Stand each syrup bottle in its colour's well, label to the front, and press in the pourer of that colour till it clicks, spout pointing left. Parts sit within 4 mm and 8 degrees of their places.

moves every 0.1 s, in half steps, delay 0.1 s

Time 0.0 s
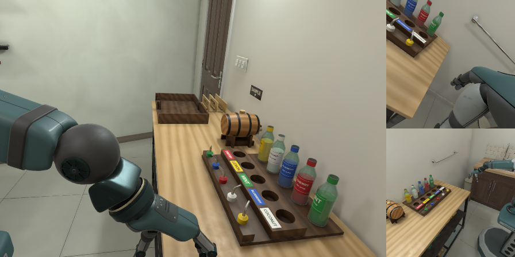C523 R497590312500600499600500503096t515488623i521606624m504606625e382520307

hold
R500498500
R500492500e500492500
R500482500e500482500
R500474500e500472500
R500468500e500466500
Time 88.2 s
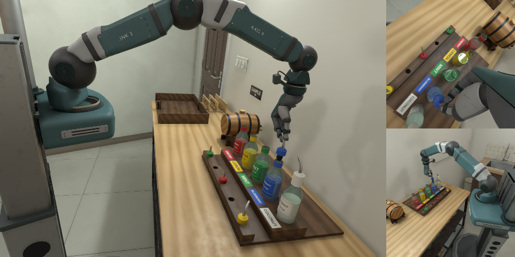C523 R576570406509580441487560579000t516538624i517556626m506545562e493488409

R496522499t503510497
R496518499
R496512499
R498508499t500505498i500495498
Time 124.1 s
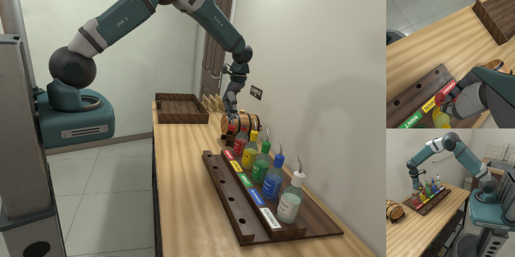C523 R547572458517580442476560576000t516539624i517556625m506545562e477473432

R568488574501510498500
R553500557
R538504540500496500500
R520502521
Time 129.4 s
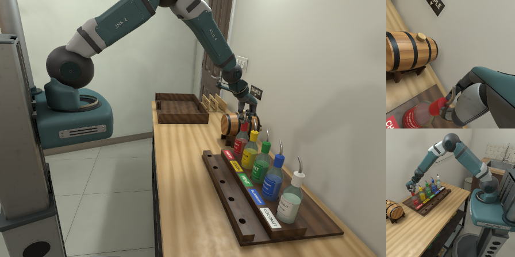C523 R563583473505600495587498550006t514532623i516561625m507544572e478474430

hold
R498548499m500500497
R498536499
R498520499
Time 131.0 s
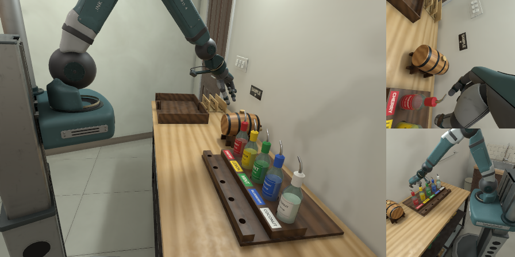C523 R541560469541588478549499587029t515517624i515578625m506543574e453453422

R486496499495490492500
hold
hold
hold
R500502500500500500500
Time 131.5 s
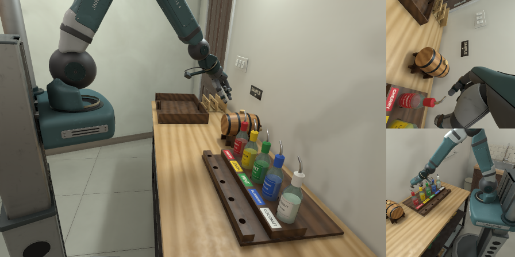C523 R539559468548585478543500591029t515516624i515578625m506543574e449452421

hold
hold
hold
hold
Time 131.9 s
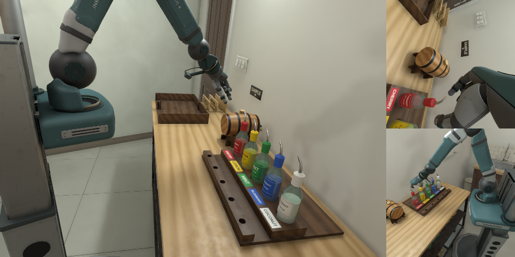C523 R539559468548585478543500591029t515516624i515578625m506543574e449452421

hold
hold
hold
hold
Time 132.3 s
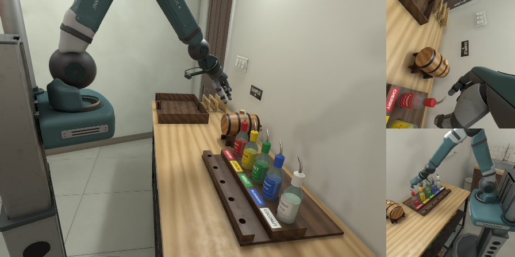C523 R539559468548585478543500590029t515516624i515578625m506543574e449452421

done
